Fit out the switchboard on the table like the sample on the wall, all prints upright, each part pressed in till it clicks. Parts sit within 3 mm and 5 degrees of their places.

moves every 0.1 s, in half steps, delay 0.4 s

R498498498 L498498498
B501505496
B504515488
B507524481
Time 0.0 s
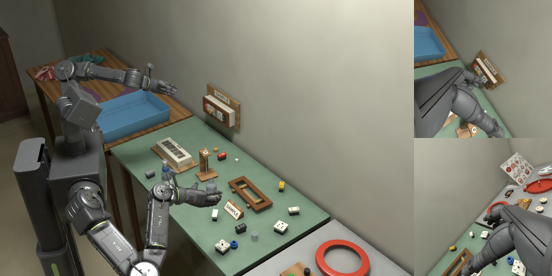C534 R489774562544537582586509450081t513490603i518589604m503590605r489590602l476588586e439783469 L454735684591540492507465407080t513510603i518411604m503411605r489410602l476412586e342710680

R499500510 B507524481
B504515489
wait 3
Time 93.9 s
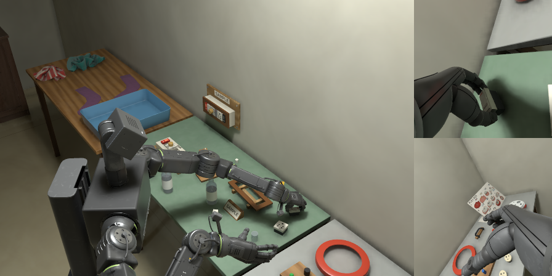C534 R527749475559537572575509434081t513490603i518589604m503590605r489590602l476588586e444761403 L579842605501593536401507487040t512488604i520435605m506435605r492466554l482467549e486783612

L440432584500498500500e449464593
L429448599500494500500r500500498l500500498
L424466606500492500500
L422478610500490502500r500499498l500499498
L422484610500488502500
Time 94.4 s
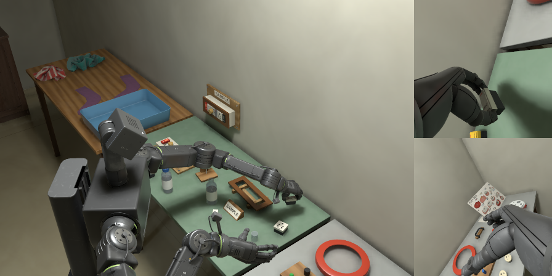C534 R527749475559537572575509434081t513490603i518589604m503590605r489590602l476588586e443761403 L574829612502593536401507487039t513488604i520436605m505435605r492467551l483467546e482779622

L420490612500488502500
L420490610500488500500
L420492610500488500500t501476495r500499499l500499499
L420492608500488500500
L420492608500488500500
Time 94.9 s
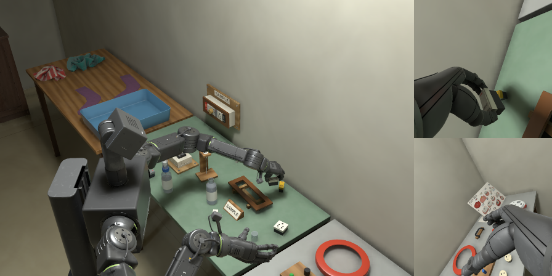C534 R527749476559537572575509434081t513490603i518589604m503590605r489590602l476588586e444761403 L555823639499593537402507479039t513488604i520436605m505435605r492466548l482466544e462771644

L418492606500488502500
L415492603500490502500r499499499
L409492599500490500500
L404490594500488500500
L400490588500488500500
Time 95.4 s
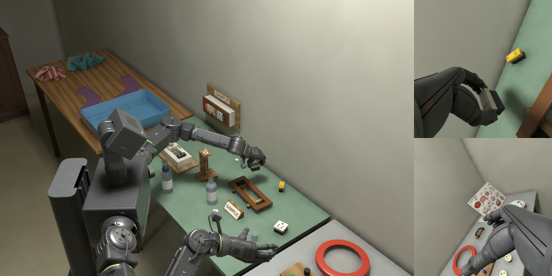C534 R527749476559537572575509434081t513490603i518589604m503590605r489590602l476588586e444761403 L537821664496593536405507470039t513488605i520436605m505435605r492465548l482465543e444765654

L398490584500488502500
L393490581500488500500
L391490575500488500500e426452499
L386492569500488500500e429456495
L382492566500488500500e431456491
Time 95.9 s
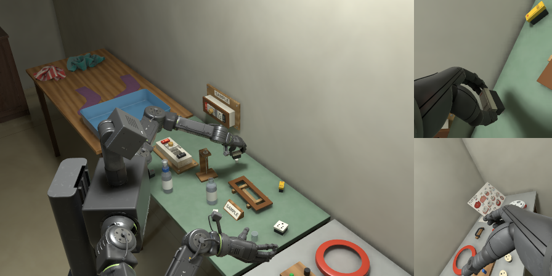C534 R527749476559537572575509434081t513490603i518589604m503590605r489590602l476588586e444761403 L518820683493593536407507463039t513488605i520436605m505435605r491464547l482465543e430757658

L379492562500488502500e432456486
L379490558500488502500
L379490556500488500500
L379490556500488500500
L379492556500488500500
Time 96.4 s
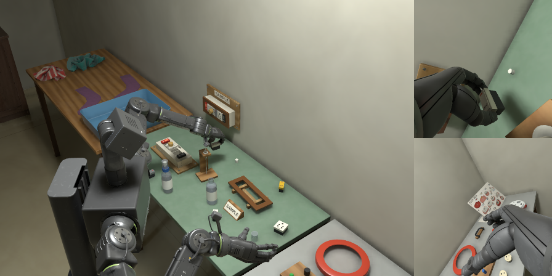C534 R527749476559537572575509434081t513490603i518589604m503590605r489590602l476588586e444761403 L490818701490593535411507454039t513488605i520436605m505435605r491464547l482465543e410743657

L379494556500490500500
L379496556500490500500
L379500556500490500500
L385506553
L392514548500496502500
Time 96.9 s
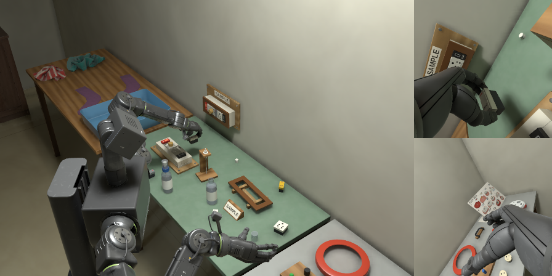C534 R527749476559537572575509434081t513490603i518589604m503590605r489590602l476588586e444761403 L466817713487593534415507447039t513488605i520436605m505435605r491464547l482465543e400736654

L413526538
L438532528
L465530515
L482524506
L492516501
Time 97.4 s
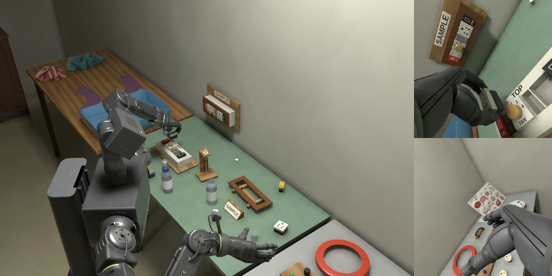C534 R527749476559537572575509434081t513490603i518589604m503590605r489590602l476588586e444761403 L440818725485593533418507443039t513488605i520436605m505435605r491464547l482465543e397731651

L496512498
hold
hold
hold
hold
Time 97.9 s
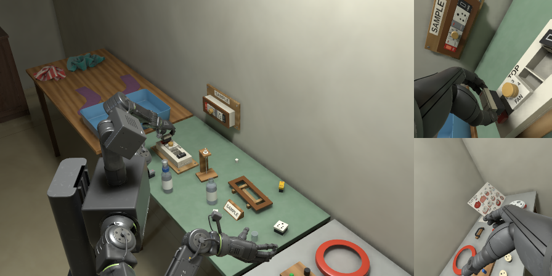C534 R527749476559537572575509434081t513490603i518589604m503590605r489590602l476588586e444761403 L434825729485593533418507443039t513488605i520436605m505435605r491464547l482465543e396735652

hold
L500498498
L500498496
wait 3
L500504498502502500500
L500512498502502502500
L500518498502502502500
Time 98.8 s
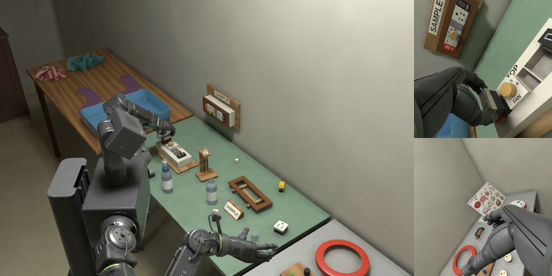C534 R527749476559537572575509434081t513490603i518589604m503590605r489590602l476588586e444761403 L434825728484593533418507443039t513488605i520436605m505435605r491464547l482465543e396736652

L500522498
L500522498
L500520498
L500518498
L500516498
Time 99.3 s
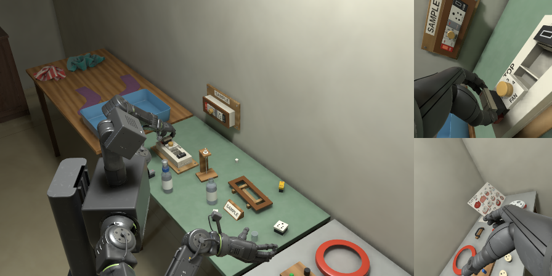C534 R527749476559537572575509434081t513490603i518589604m503590605r489590602l476588586e444761403 L434828728484593534418506444039t513488605i520436605m505435605r491464547l482465543e394740652

L500516498
L498518500
L498518500
hold
hold
